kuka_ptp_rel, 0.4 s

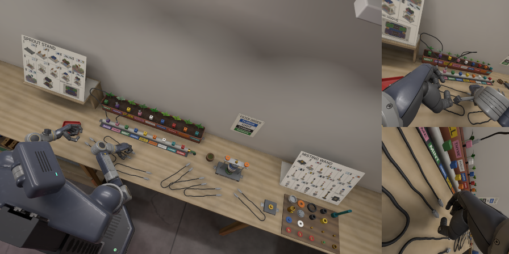R joints -20 22 -29 81 -39 -104 39, 450 -90 37, -13 -56 -82, 97 -23 -1, 12, tips 18 28 106, 17 67 108, 6 43 74, -10 40 66, -21 39 60. L joints 58 -1 -24 124 59 -90 16, 405 172 207, 15 -83 -53, -98 -18 0, 12, tips 18 -28 107, 17 -66 107, 6 -43 74, -10 -40 66, -21 -39 59. Torso joints 567. Base. Camera -73 -466 1471, 53 3 -85, 30 -94 15

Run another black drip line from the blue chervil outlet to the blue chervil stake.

R: PTP_REL {A1 -1.09, A2 -0.60, A3 -0.17, A4 -4.51, A5 -0.78, A6 1.21, A7 4.20}
R: GRIP(12.1)
